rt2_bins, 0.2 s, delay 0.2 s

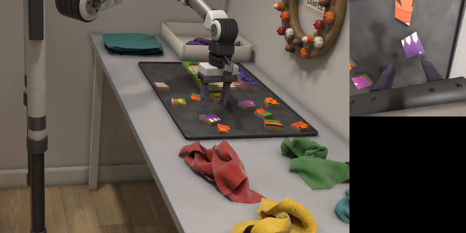R 634 -138 57, 0 0 -100, -99 -16 0, 58. Base. Camera 53 -1532 663, 29 87 -41, 96 -27 11

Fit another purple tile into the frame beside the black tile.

0 126 125 127 128 128 132 121 128 128 128
